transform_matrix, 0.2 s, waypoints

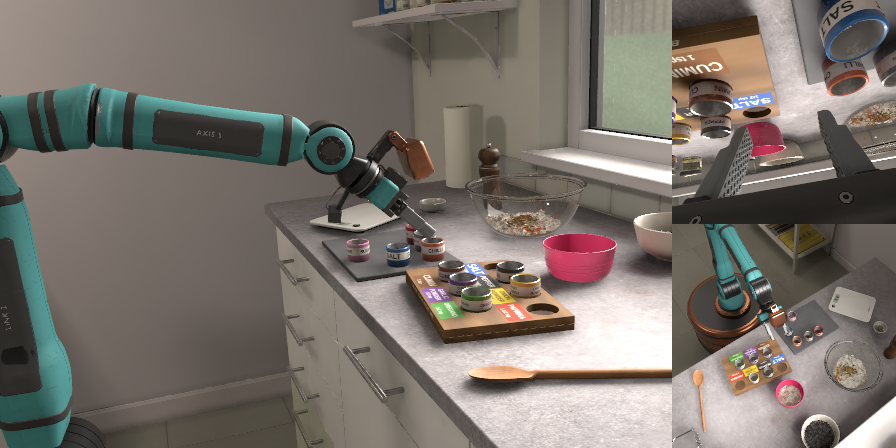R 677 -266 98, 65 -28 -71, 39 92 0, 60. Camera -75 -1156 410, 52 81 -25, 83 -56 -7
matrix: -0.651 0.387 0.653 0.677 0.272 0.922 -0.276 -0.266 -0.709 -0.002 -0.706 0.098; gripper: 0.060

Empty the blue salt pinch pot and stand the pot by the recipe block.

matrix: -0.671 0.314 0.672 0.680 0.221 0.949 -0.223 -0.208 -0.708 -0.002 -0.706 0.085
